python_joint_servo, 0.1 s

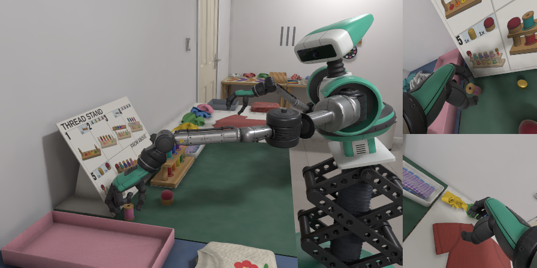R joints 14 52 10 140 29 -74 38, 522 -296 129, 40 -3 -92, 91 -8 40, 47, tips 14 16 124, 21 78 125, 4 78 125, -13 78 122, -28 80 110. L joints 97 50 -80 32 79 -50 9, 701 588 36, 1 0 -100, -91 -42 -1, 42, tips 15 -19 124, 24 -75 125, 6 -75 126, -10 -40 67, -21 -39 60. Torso joints 134. Base. Camera 331 1307 496, 21 -93 -30, -97 -22 1
right.servo_j([0.239, 0.910, 0.173, 2.439, 0.505, -1.297, 0.664])
right.gripper.move(0.047)
right.move_thumb(0.014, 0.016, 0.124)
right.move_index(0.021, 0.078, 0.125)
right.move_middle(0.004, 0.078, 0.125)
right.move_ring(-0.013, 0.078, 0.122)
right.move_little(-0.028, 0.080, 0.110)
left.servo_j([1.699, 0.871, -1.404, 0.555, 1.386, -0.866, 0.152])
left.gripper.move(0.042)
left.move_thumb(0.015, -0.019, 0.124)
left.move_index(0.024, -0.075, 0.125)
left.move_middle(0.006, -0.075, 0.126)
left.move_ring(-0.010, -0.040, 0.067)
left.move_little(-0.021, -0.039, 0.060)
torso.move(0.134)
base.move(0.000, 0.000, 0.000)

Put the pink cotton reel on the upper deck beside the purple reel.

right.move_thumb(0.015, 0.016, 0.124)
right.move_ring(-0.012, 0.079, 0.122)
right.move_little(-0.028, 0.079, 0.110)
left.gripper.move(0.033)
left.move_thumb(0.015, -0.023, 0.124)
left.move_index(0.024, -0.070, 0.125)
left.move_middle(0.006, -0.070, 0.125)
left.move_ring(-0.010, -0.040, 0.066)
left.move_little(-0.021, -0.038, 0.059)
